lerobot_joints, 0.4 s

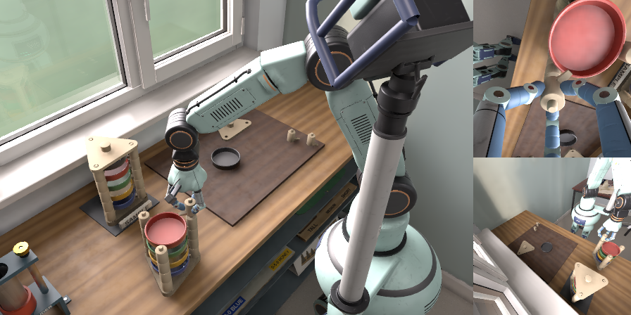R joints -40 21 104 -4 53 50, 365 305 240, -1 -1 -100, 99 -14 0, 23, tips 0 -19 146, 17 10 145, -18 11 146. Torso joints 318. Base. Camera -195 761 1041, 50 -56 -66, -74 -67 2
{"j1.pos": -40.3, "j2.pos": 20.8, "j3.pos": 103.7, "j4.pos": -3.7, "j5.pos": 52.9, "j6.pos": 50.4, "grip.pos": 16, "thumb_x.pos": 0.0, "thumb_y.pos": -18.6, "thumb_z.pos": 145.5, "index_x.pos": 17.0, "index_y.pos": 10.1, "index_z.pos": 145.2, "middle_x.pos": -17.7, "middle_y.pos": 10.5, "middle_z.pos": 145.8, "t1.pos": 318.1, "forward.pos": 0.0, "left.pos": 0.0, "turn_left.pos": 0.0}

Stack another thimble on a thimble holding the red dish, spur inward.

{"j1.pos": -40.2, "j2.pos": 21.7, "j3.pos": 104.6, "j4.pos": -3.8, "j5.pos": 50.9, "j6.pos": 50.4, "grip.pos": 6, "thumb_x.pos": 0.0, "thumb_y.pos": -3.6, "thumb_z.pos": 138.5, "index_x.pos": -1.0, "index_y.pos": 0.1, "index_z.pos": 135.2, "middle_x.pos": 2.3, "middle_y.pos": -2.5, "middle_z.pos": 133.8, "t1.pos": 318.2, "forward.pos": -0.1, "left.pos": 0.0, "turn_left.pos": 0.0}
